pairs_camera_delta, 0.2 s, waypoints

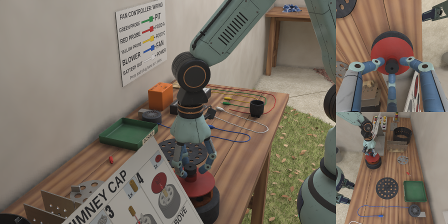R 56 138 841, 3 90 43, 36 39 -85, 39, tips 0 -28 147, 24 14 147, -24 13 147. Base. Camera 618, -4 -91 -42

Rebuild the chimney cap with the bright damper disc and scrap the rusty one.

position x=+0 y=+0 z=+0 rotation rx=+0.9 ry=+25.1 rz=+11.5 grip=+1 thumb thumb_x=+0 thumb_y=+0 thumb_z=+0 index index_x=+0 index_y=+0 index_z=+0 middle middle_x=+0 middle_y=+0 middle_z=+0
